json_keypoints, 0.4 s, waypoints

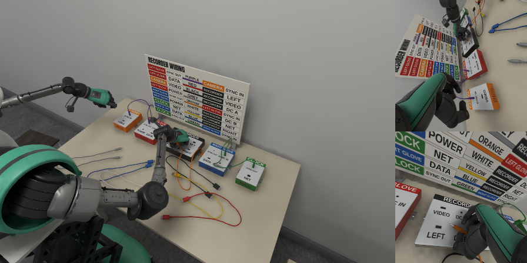R 599 -188 49, 5 17 -99, 95 -32 -1, 11, tips 17 29 106, 17 66 108, 6 43 74, -10 40 66, -22 40 60. L 548 193 179, 43 19 -88, -40 92 1, 10, tips 18 -29 106, 17 -65 108, 6 -43 74, -10 -40 66, -21 -39 60. Base. Camera -30 -670 917, 61 36 -70, 49 -87 -1
{"right": {"points": [593.5, -207.4, 167.5, 584.4, -182.7, 49.4, 613.6, -192.4, 49.1], "thumb": [17.5, 28.8, 106.4], "index": [17.4, 65.6, 107.8], "middle": [6.4, 43.4, 74.0], "ring": [-9.8, 40.0, 66.0], "little": [-21.8, 39.6, 59.5]}, "left": {"points": [495.7, 169.6, 285.0, 541.5, 206.6, 179.4, 553.5, 179.1, 179.2], "thumb": [17.7, -29.0, 106.2], "index": [17.4, -65.0, 107.9], "middle": [6.0, -43.1, 74.1], "ring": [-9.9, -40.3, 66.1], "little": [-21.4, -39.4, 59.5]}, "base": [0.0, 0.0, 0.000]}

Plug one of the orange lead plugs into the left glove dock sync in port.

{"right": {"points": [593.8, -207.3, 157.3, 584.8, -182.5, 39.2, 614.2, -192.4, 39.0], "thumb": [17.5, 28.5, 106.7], "index": [17.4, 65.5, 107.8], "middle": [6.4, 43.5, 74.2], "ring": [-9.9, 39.9, 66.0], "little": [-21.6, 39.7, 58.9]}, "left": {"points": [495.3, 169.3, 284.7, 541.1, 206.4, 179.1, 553.2, 178.7, 178.9], "thumb": [17.8, -29.0, 106.2], "index": [17.4, -64.7, 107.7], "middle": [6.0, -43.5, 73.8], "ring": [-9.9, -40.3, 66.2], "little": [-21.2, -39.5, 59.6]}}
